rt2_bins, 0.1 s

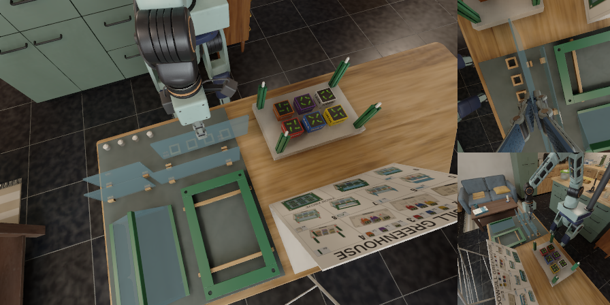R 475 -33 180, 0 0 -100, 100 0 0, 2. Base. Camera 749 -22 673, -37 7 -93, 30 95 -4

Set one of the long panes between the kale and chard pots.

0 128 145 135 128 128 128 254 128 128 128
